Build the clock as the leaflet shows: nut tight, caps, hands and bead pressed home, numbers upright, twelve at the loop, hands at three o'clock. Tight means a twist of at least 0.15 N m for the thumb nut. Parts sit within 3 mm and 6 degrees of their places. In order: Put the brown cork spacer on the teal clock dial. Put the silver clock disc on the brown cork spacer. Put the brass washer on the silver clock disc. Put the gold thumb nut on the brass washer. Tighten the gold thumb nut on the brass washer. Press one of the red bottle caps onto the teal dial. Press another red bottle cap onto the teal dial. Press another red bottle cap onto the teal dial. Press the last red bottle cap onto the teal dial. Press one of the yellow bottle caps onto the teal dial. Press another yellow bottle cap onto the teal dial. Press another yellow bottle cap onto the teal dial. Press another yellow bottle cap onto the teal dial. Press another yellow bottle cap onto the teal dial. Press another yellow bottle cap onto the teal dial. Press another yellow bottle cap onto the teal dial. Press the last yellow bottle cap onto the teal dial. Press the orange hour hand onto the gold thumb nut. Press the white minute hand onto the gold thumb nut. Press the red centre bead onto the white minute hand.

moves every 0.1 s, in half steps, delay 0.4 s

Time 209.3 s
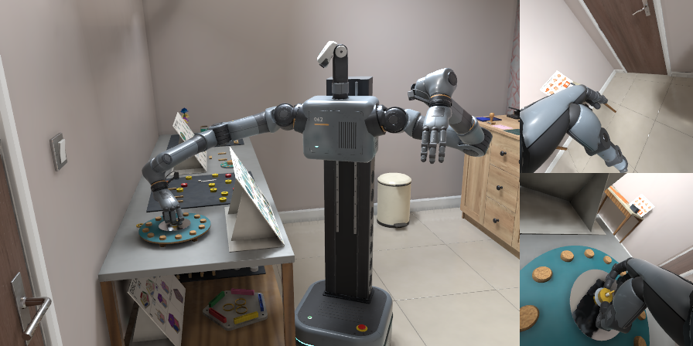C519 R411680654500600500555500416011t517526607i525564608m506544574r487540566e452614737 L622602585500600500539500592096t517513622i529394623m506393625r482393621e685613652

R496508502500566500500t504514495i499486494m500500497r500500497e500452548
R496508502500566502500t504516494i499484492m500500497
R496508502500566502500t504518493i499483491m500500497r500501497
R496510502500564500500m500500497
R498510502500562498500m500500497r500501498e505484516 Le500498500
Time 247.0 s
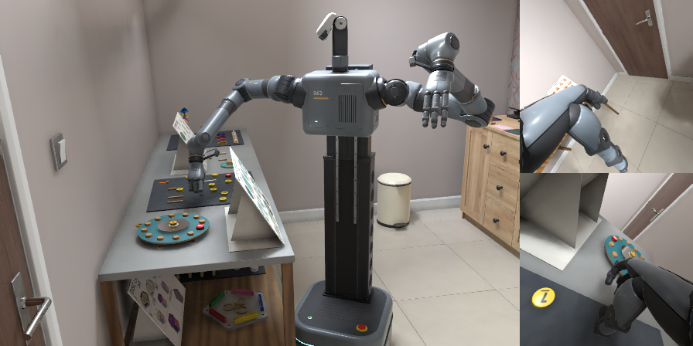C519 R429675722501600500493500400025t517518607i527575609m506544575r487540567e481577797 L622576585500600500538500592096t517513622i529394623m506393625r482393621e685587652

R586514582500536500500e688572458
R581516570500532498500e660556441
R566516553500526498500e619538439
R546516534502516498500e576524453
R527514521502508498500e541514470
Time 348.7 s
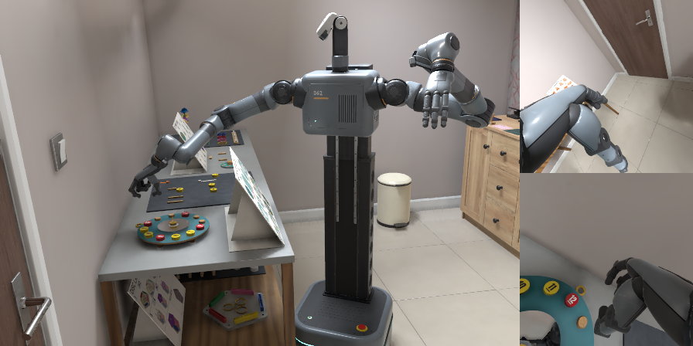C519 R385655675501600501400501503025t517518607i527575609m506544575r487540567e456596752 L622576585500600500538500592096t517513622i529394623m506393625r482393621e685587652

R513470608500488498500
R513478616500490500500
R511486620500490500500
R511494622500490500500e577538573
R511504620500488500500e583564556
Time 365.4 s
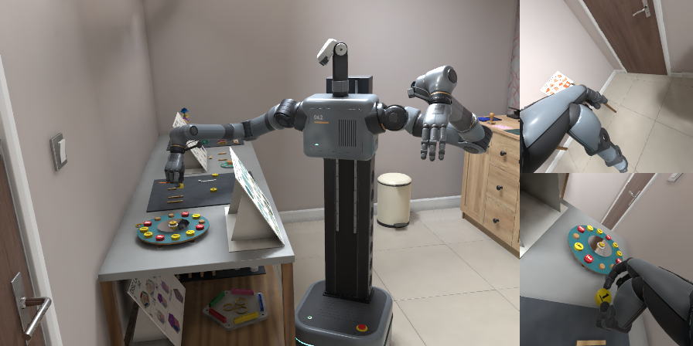C519 R404663709499600501466501406013t517525608i526565610m506544568r487542561e478623788 L622600585500600500538500592096t517513622i529394623m506393625r482393621e685610652

R466538413498566504500t503516493i499484491m500500499r500500499
R469538423498562504500
R475538435500552502500
R484532457500536502500t503517492i499483490m500501499r500501499
R493522476500522502500
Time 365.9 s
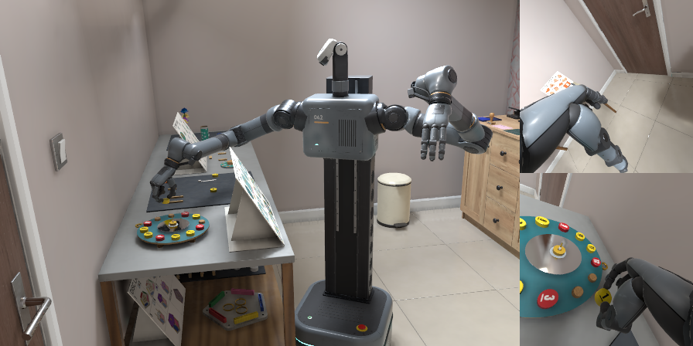C519 R395670683499600501419500441013t517525608i526565610m506544567r487542560e467628771 L622600585500600500539500592096t517513622i529394623m506393625r482393621e685610652

R498512490500510502500t503519492i498482490m500500499r500501498
Ri498481489m500500499
R500502502500500500500t504520491
hold
hold
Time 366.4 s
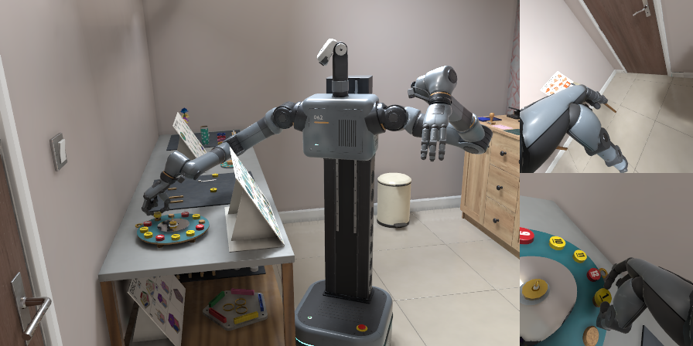C519 R391677673499600502406499467013t517525608i526565610m506545565r487543558e464634756 L622600585500600500538500592096t517513622i529394623m506393625r482393621e685610652

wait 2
R500502502498498498500
R500506502
R500512502498498498500
R500516502
R500514500
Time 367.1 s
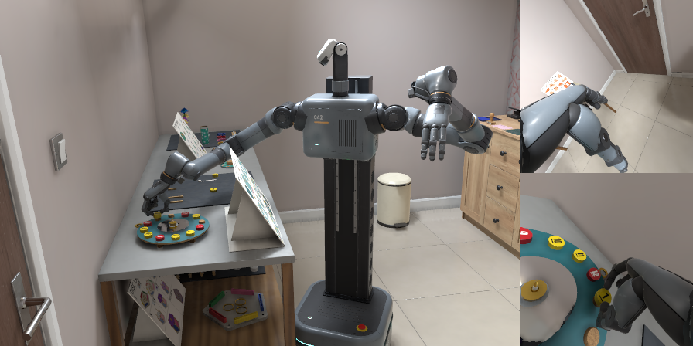C519 R391677673499600502406499467013t517525609i526564610m506545565r486543557e464634757 L622600585500600500539500592096t517513622i529394623m506393625r482393621e685610652

R500512500
R500512500
R502516500
R502522500
R502528500
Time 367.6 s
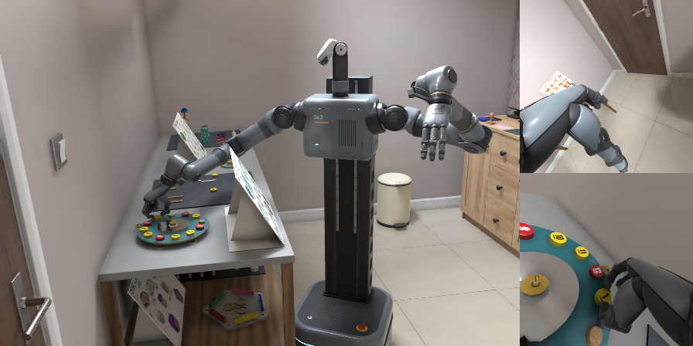C519 R391680673500600500406500466013t517525609i526564610m506545565r486543557e465635757 L622600585500600500539500592096t517513622i529394623m506393625r482393621e685610652

R502536502
R502540502
R502540502
hold
hold
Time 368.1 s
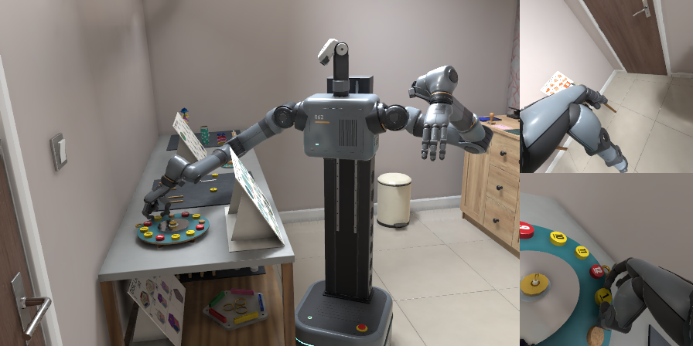C519 R391681673499600499406499466013t517525608i526565609m506545565r486543557e465636757 L623600586499600499539501592096t517513622i529394623m506393625r482393621e685610652

R502530502t501510497i499489496m500500499
R502520502t500500501i500499500m500501500
R502510500t500499500i500501500m500500501
R502502500m500500501
R502500500t500498500
Rt500497500i500502500
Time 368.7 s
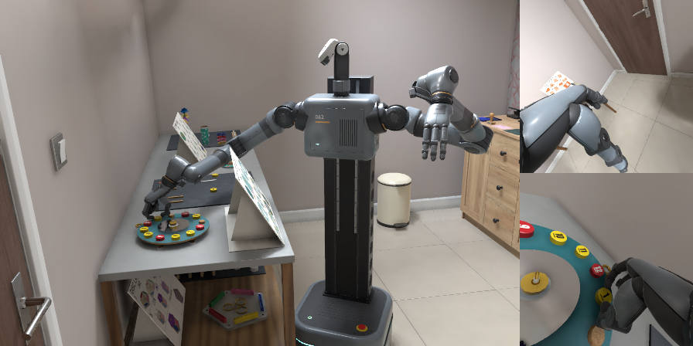C519 R391681674499600499406498466013t517526607i526566609m506545564r486543557e466636757 L623600586499600500539501592096t517513622i529394623m506393625r482393621e685611652

Rt501494500i501507500m500499502r500499502
R500498500t501496500i501508500m500499505r500499505
Ri500505500m500500506r500499505
Rt500500501i500501500m500500506r500499506
R500490500i500499500m500500505r500499505
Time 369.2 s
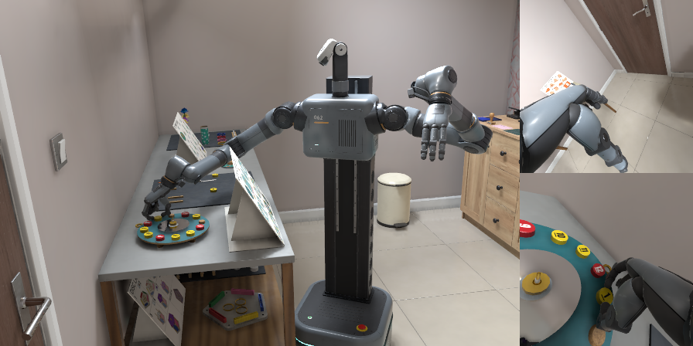C519 R391681673500600500406500466017t516523607i526568609m506545565r486543557e465636757 L622600585500600500538500592096t517513622i529394623m506393625r482393621e685610652

R502480506500498500500t500498500i500501500r500499504
R510478536500480500500t500498500m500500502
R519480571500460500500
R528484601502444500500
R533488615502438500500
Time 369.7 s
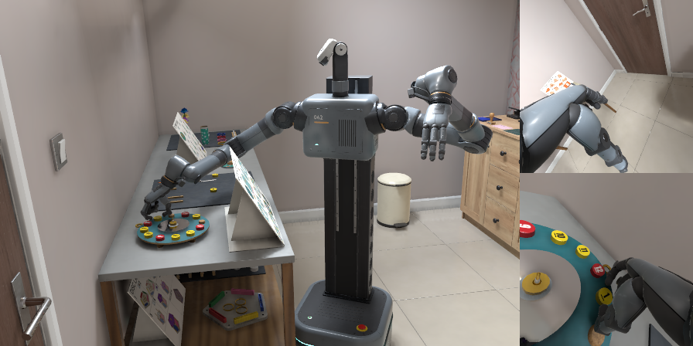C519 R391680673500600500406500466022t517520608i526573609m506544573r487541565e465635758 L622600585500600500538500592096t517513622i529394623m506393625r482393621e685610652

R533492617500438498500
R531496613500442498500
R531498615502444498500
R533500617502446498500
R535500619500448498500
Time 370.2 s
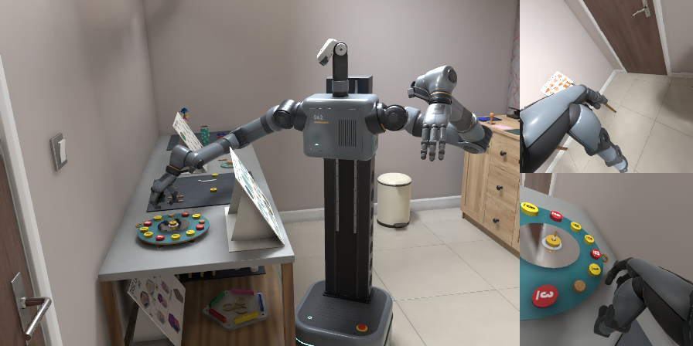C519 R397676696499600501428500430025t517518608i527575609m506544574r487540566e474624783 L622600585500600500539500592096t517513622i529394623m506393625r482393621e685610652

R535502621500450498500
R533502621502454498500e541510522
R533504621502458498500e541524514
R535506621502460498500e534520510
R535506621502462498500e528522505
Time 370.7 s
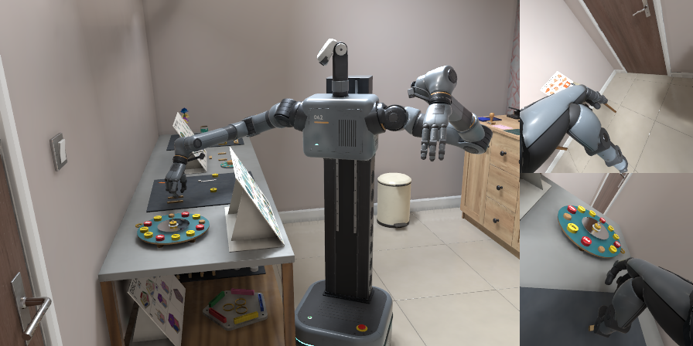C519 R405675723498600501466500406025t517518608i527575609m506544574r487540566e485619795 L622600585500600500539500592096t517513622i529394623m506393625r482393621e685610652

R535506621502466496500e524514505
R535508621500470496500e518500509
R535508619500474498500e515486513
R535508621502476498500
R535508619502478498500
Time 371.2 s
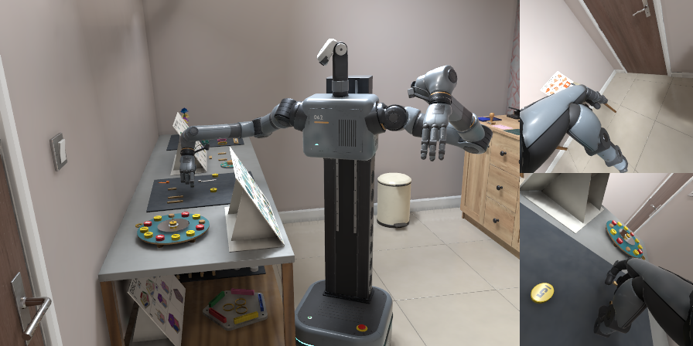C519 R415675758497600501507501400025t517518608i527575609m506544574r487540566e497624800 L622600585500600500538500592096t517513622i529394623m506393625r482393621e685611652

R535510619502482498500
R535510617502486498500
R533510613502488498500
R528510595502492498500
R521512575502496498500
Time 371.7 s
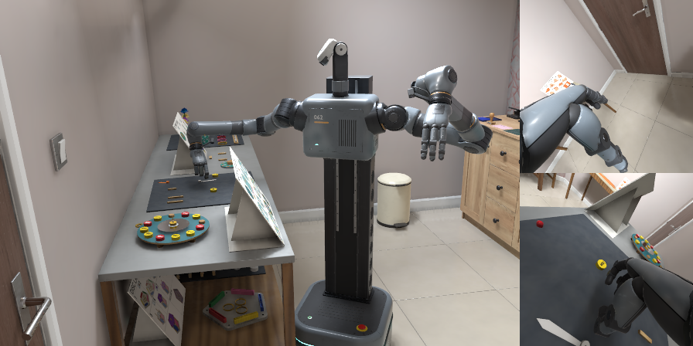C519 R423677790497600501529501404025t517518608i527575609m506544574r487540566e500620803 L622600585500600500539500592096t517513622i529394623m506393625r482393621e685610652

R514512551
R509510530502498498500
R505506512
hold
hold
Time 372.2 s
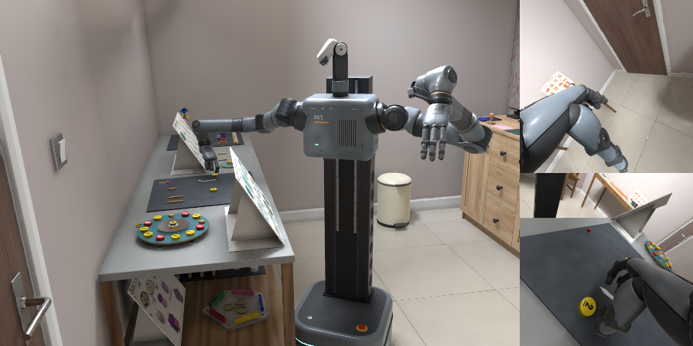C519 R431680815498600501537501407025t517518608i527575609m506544574r487540566e498618803 L622600585500600500539500592096t517513622i529394623m506393625r482393621e685611652

hold
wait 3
R498508500498500500500
R496518502496498500500t500502500i500497500
R496524500t500504499i500496499
R498522500t500502500i500498500
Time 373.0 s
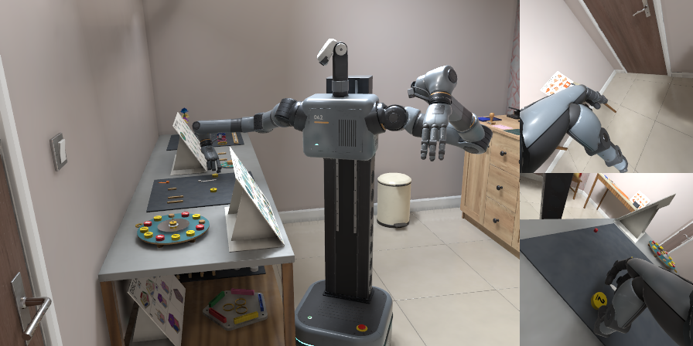C519 R431681818499600502537502407025t517518608i527575609m506544574r487540566e497618803 L622600585500600500538500592096t517513622i529394623m506393625r482393621e685610652

R500514500t500504500i500495500
hold
Ri500495500
Rt500502500i500495500
Rt500502500i500495500
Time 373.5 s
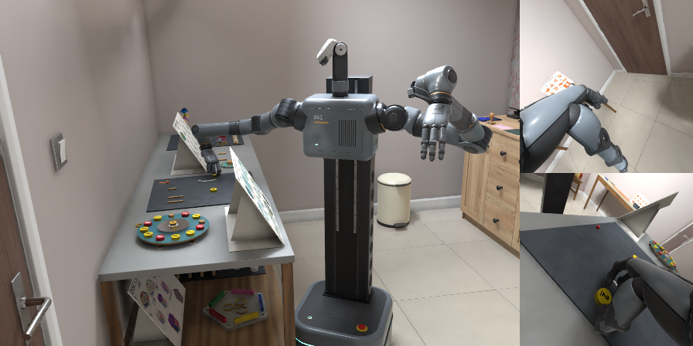C519 R431686818499600500538500408021t517521607i526572609m506544574r487540566e494619801 L622600585500600500539500592096t517513622i529394623m506393625r482393621e685610652

Rt500503500i500495500
Rt500502499i500497499
R500500500m500500499r500500499
R500496500t501505499i500495498m500500498r500500498
R498490494
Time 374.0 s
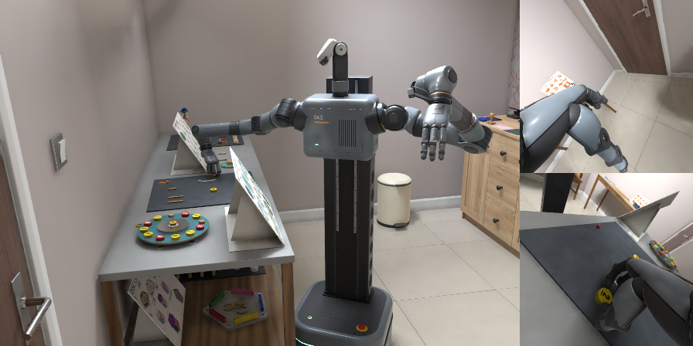C519 R431686818499600500538500408014t517524608i526565609m506544574r487540566e494620800 L622600585500600500539500592096t517513622i529394623m506393625r482393621e685610652

R493476468500504500500m500500498r500500498e519494511
R487468435500508500500t501505498i500494497m500500498e529494517
R482472405500512500500t500507498i499493497m500500498r500501498
R477480385500514500500
R475488379498514500500t500508497i499491496m500500498
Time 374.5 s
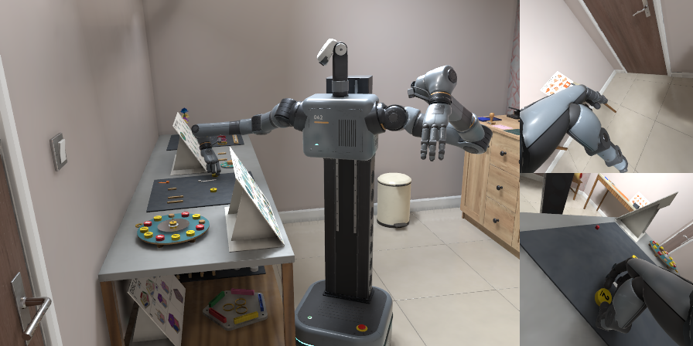C519 R430683815499600500537500407013t517525608i526565609m506544572r487540564e496619802 L622600585500600500539500592096t517513622i529394623m506393625r482393621e685610652

R473490377498514500500
R473492377498514500500t502509496i499490496r500500499
R473492377498514500500e487514489
R475492377498514500500t502510496i499489495m500500499r500500498e481512487
R475492377498514500500e477514483
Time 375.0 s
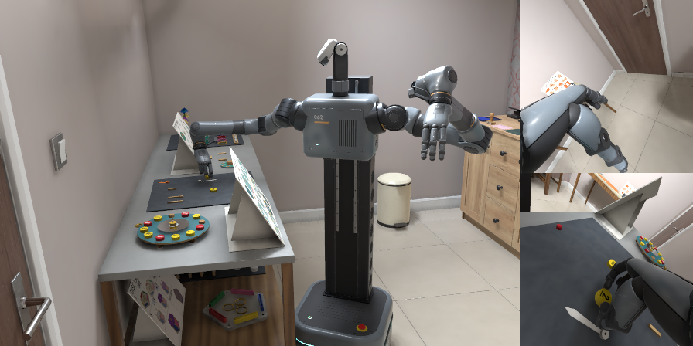C519 R425678789499600500527501404013t516525608i526565609m506544570r487541562e501621803 L622600585500600500538500592096t517513622i529394623m506393625r482393621e685610652

R472494375498516500500t502511495i499488493m500500498e471514479
R472494375498516500500e465512476
R475494377498514502500t502513495i499487493r500500499
R475496377498514502500
R473498377500514502500t502514494i499486492m500500499
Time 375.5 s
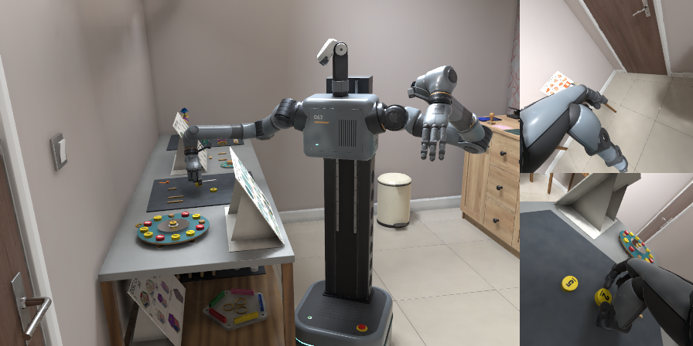C519 R418676755500600500514500401013t517525608i526565610m506544569r487541561e497625799 L622600585500600500538500592096t517513622i529394623m506393625r482393621e685610652

R473498377500514500500
R473498377498514500500t502515494i499485492r500501499
R473500379498516502500t502516493i499484491m500500499e446500450
R475502381500516502500
R475502385500514502500t503517492i499483490r500500499
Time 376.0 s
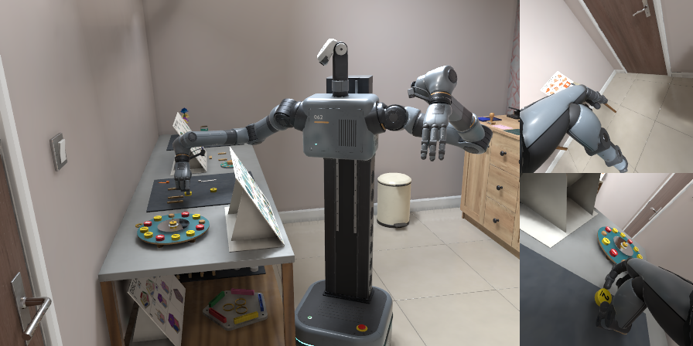C519 R412675722500600500501500400013t517525608i526565610m506544567r487541560e486628791 L622600585500600500539500592096t517513622i529394623m506393625r482393621e685610652

R478502401498512502500
R483506423498510502500t503518492i499482490m500501499r500500499
R488510450
R491508472500502502500t503520491i499481489m500501498r500501499
R495506488
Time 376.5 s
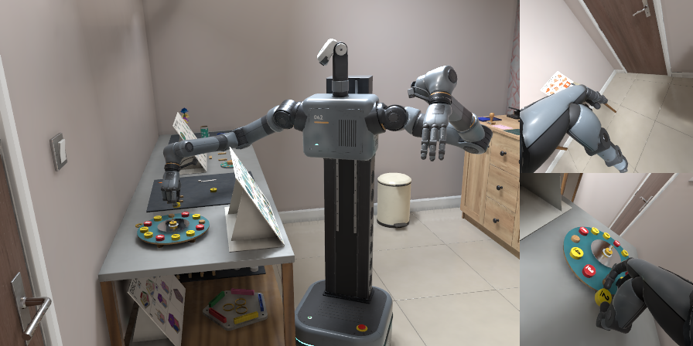C519 R405675690500600499488499401013t517525609i526565610m506544566r487542558e472629776 L622600585500600500538500592096t517513622i529394623m506393625r482393621e685611652

hold
R500500500
hold
hold
hold
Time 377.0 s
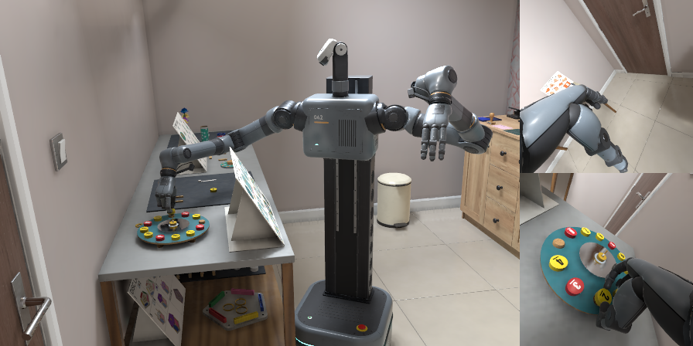C519 R403677680499600499484499401013t517525609i526565610m506545564r486543557e467630768 L622600585500600500538500592096t517513622i529394623m506393625r482393621e685610652

hold
R500502498502504500500
R498504496502508498500
R498510496
R500516500
R500516500
R500512500
R500512500
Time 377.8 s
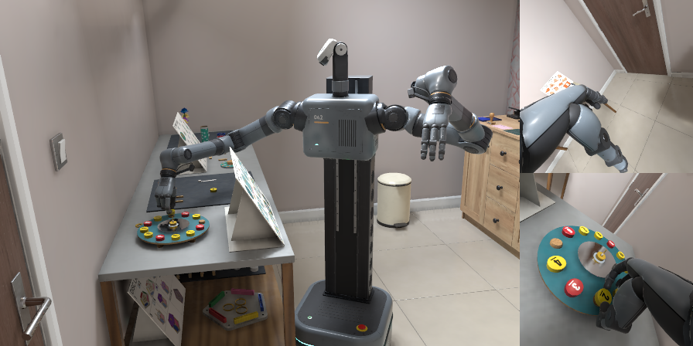C519 R402678679500600499481499402013t517525609i526565610m506545564r486543557e467630767 L622600585500600500539500592096t517513622i529394623m506393625r482393621e685610652

R502514502
R502522502502500500500
R500528502
R500534504
R500540504
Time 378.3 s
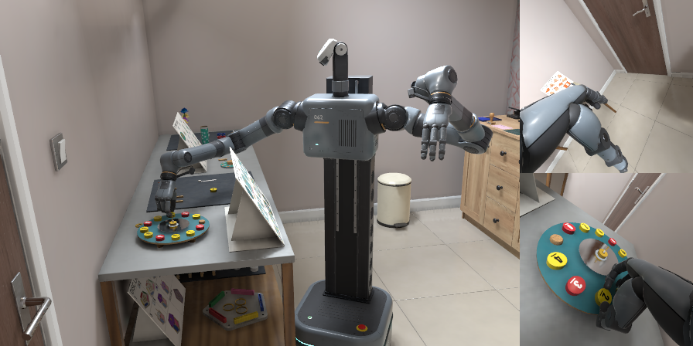C519 R402681679500600499481499402013t517525608i526565610m506545564r486543557e467631767 L622600585500600500539501592096t517513622i529394623m506393625r482393621e685610652

R500540504
hold
hold
R500528504t501510497i499489496
R500520504t500500501i500499500
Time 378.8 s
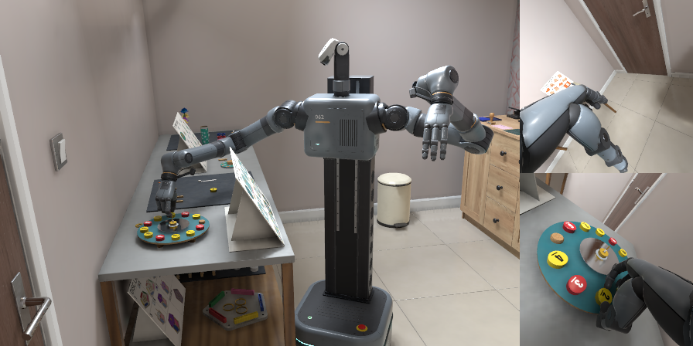C519 R402681679499600499481499402014t517525607i526565609m506545564r486543557e467632766 L623600586499600499539501592096t517513622i529394623m506393625r482393621e685611652

R500510504t500499500i500501500
R500502502
R500500502t500498500
Rt500497500i500502500
Rt500495500i501507500m500499503r500499502
Ri501508500m500500506r500498506
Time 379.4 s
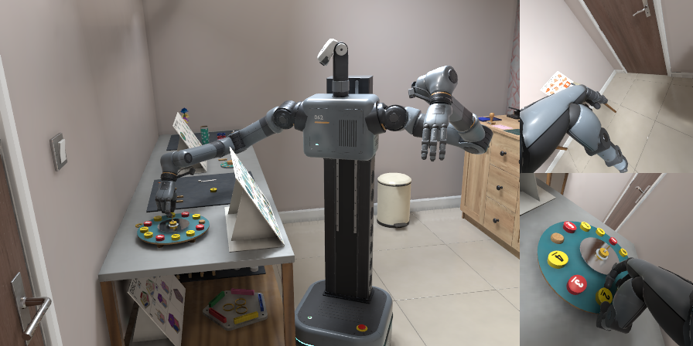C519 R403681680500600500481500402014t517525607i526566608m506545564r486543557e467631767 L622600585500600500538500592096t517513622i529394623m506393625r482393621e685611652

Ri500505500m500500506r500497507
R500498500m500500506r500498506
R500490500i500499500m500499505r500499504
R502480504t501498500i500501500m500499504
R513474529500502500500m500499503r500500502
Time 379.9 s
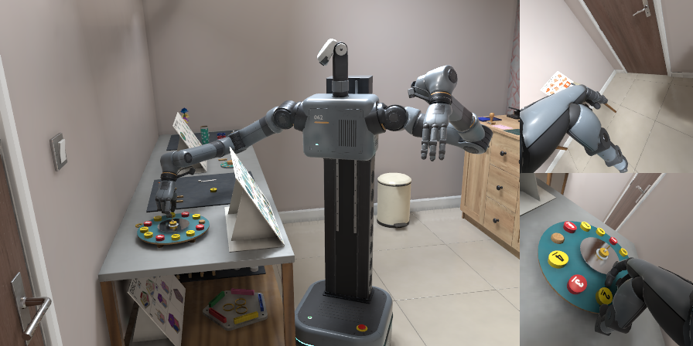C519 R403681680500600500481500402023t517520607i526573609m506545568r487541561e467631767 L622600585500600500538500592096t517513622i529394623m506393625r482393621e685610652

R525474559500506500500
R534482585500508500500m500500501
R538490598500508498500
R543496604500510498500
R543498602500510498500
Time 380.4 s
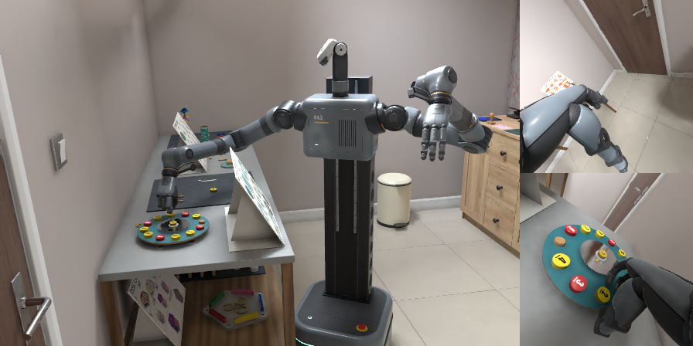C519 R404677684500600500479500402025t517518607i526574609m506544574r487540566e468630770 L622600585500600500538500592096t517513622i529394623m506393625r482393621e685610652

R543502602502508498500
R543504604502508498500e579488557
R543506602500510498500e582492548
R541508602500510498500e589516530
R541510602502508498500e595536512
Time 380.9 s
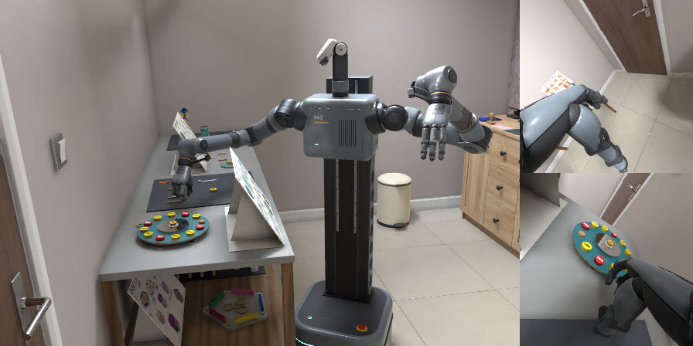C519 R415675710500600500471500404025t518517607i527575609m506544575r487540567e485630790 L622600585500600500539500592096t517513622i529394623m506393625r482393621e685610652

R543512602502508498500e594548494
R543514600502508498500e587546486
R540514594500508498500e575542479
R534514581500506498500e557524485
R527516565500506498500e541518486
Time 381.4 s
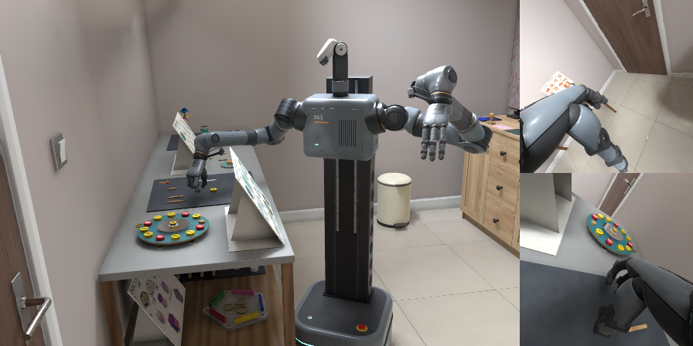C519 R426676738500600500463500407025t518517607i527575609m506544575r487540567e509632800 L622600585500600500538500592096t517513622i529394623m506393625r482393621e685610652

R516516543502504498500e525518485
R509512522e511518483
R504508510
hold
hold
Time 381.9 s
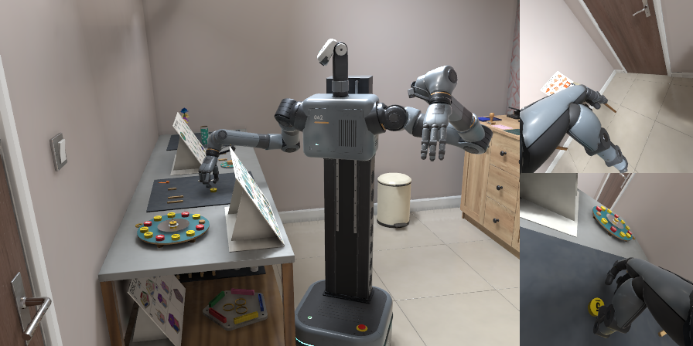C519 R435679760501600500457501410025t518517607i527575609m506544575r487540567e528641796 L622600585500600500539500592096t517513622i529394623m506393625r482393621e685611652

hold
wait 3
R496506498498500502500
R494516498498498504500t500502500i500498500
R496522498
R498522498t500507499i499493498m500500497r500500498
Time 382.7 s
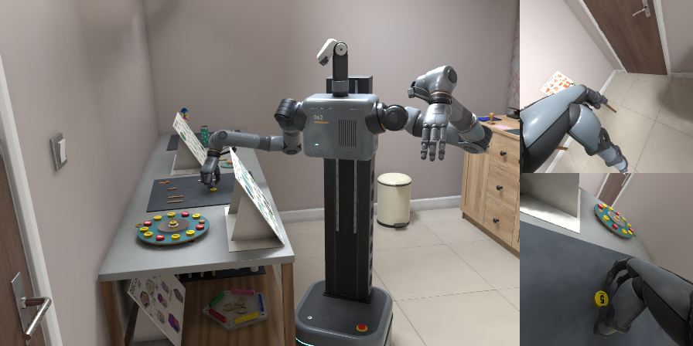C519 R436681762502600501457502410025t518517607i527575609m506544575r487540567e530643794 L622600585500600500538500592096t517513622i529394623m506393625r482393621e685610652

R500514500t500504500i500496500m500501500r500501500
Ri500496501m500500501
Rt500501501i500497501r500500501
R500500500t500502501i500496501
Rt500503500i500495500
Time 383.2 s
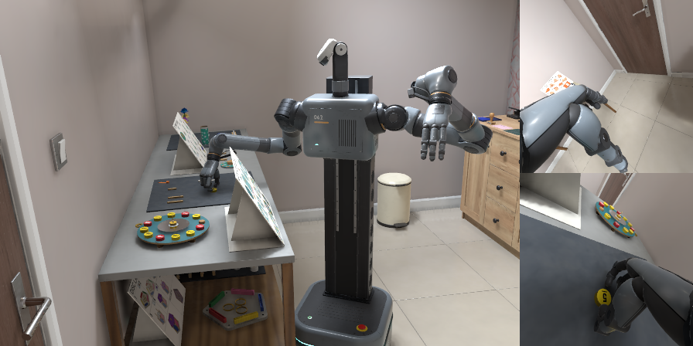C519 R435685761500600500457500409019t518521607i526570608m506544574r487540566e530644793 L622600585500600500539500592096t517513622i529394623m506393625r482393621e685610652

Rt500504500i500495500
Rt500502499i500497499m500500499
R500500500t500503499i500497498m500500498r500500499
R500496500t501504499i500495498m500500497r500500498
R500488496500498500500r500500497
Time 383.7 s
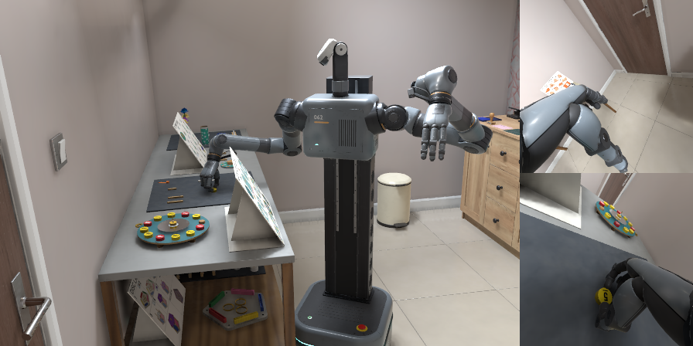C519 R435685762500600500457500410014t518524608i526565609m506544575r487540567e530644793 L622600585500600500539500592096t517513622i529394623m506393625r482393621e685610652

R499464476500484500500t501505498i500494498m500500498
R500440452498466500500
R499434424498450500500t501507497i500493497m500500498r500501498
R498438404498440500500
R499444392500436500500t501508497i499491496m500500498
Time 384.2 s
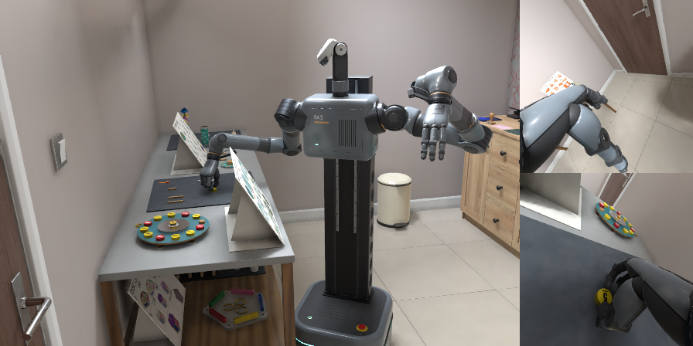C519 R435682760500600500462500408013t517525608i526565609m506544572r487540564e528643794 L622600585500600500539500592096t517513622i529394623m506393625r482393621e685610652

R501450388500438500500
R501460384498440498500t501509496i499490495r500500499
R501468380498442498500
R499478380498448500500t502510496i499489495m500500499r500500499
R501486378498454500500
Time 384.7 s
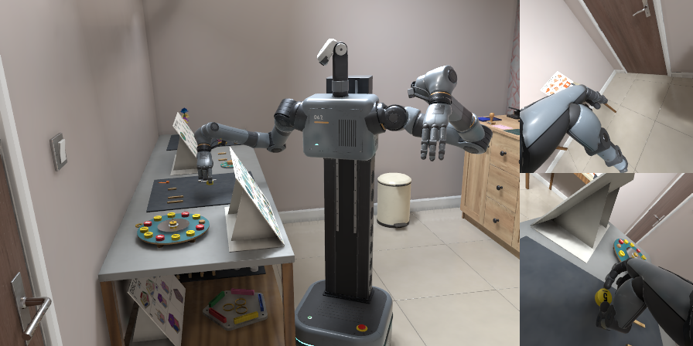C519 R435667737500600500508500400012t517525608i526565610m506544570r487541562e511640795 L622600585500600500539500592096t517513622i529394623m506393625r482393621e685610652

R501498378498458500500t502512496i499488494m500500498r500500499
R501508380498462502500
R501518380498470502500t503513495i499487493r500500499
R501528382498474500500
R501538386498480500500t503514494i499486492m500500499r500501499
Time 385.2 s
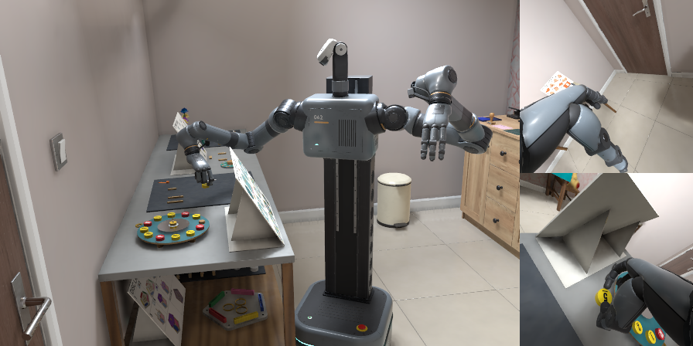C519 R435661702501600499558498419012t517525608i526565610m506544568r487541561e479636779 L622600585500600500538500592096t517513622i529394623m506393625r482393621e685610652

R501544392498486502500
R502544410498490502500t503516493i499485491m500501499r500501499
R503540430
R502532454498498500500t503517493i499483491m500501499r500500499
R501522476
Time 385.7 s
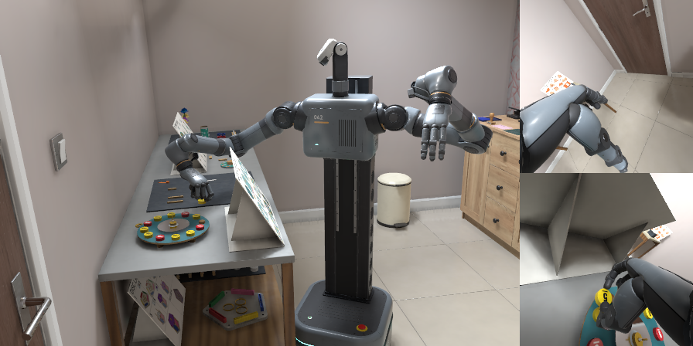C519 R436668674501600499574499433012t517525608i526565610m506544567r487542560e466634760 L622600585500600500538500592096t517513622i529394623m506393625r482393621e685610652

R502512490t504518492i499482490m500500499r500500499
hold
Rt504519491m500500499r500500499
Rt504520491i499481489m500500499
hold
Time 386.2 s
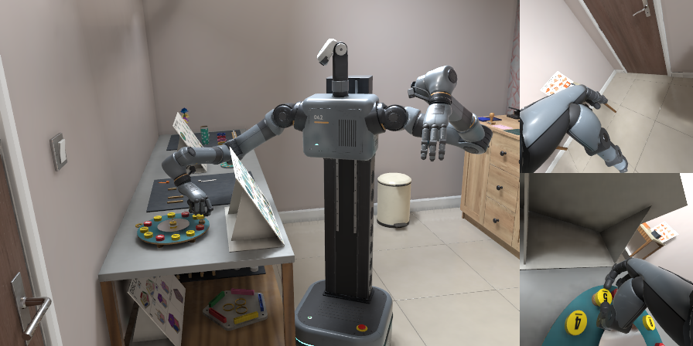C519 R436676660501600499577498436013t516525609i526565610m506545566r487542558e463637746 L622600585500600500538500592096t517513622i529394623m506393625r482393621e685610652

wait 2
R500500500t504520490m500500499r500501499e494490506
Re483468515
Re475450519
Re475442519
Re477440515
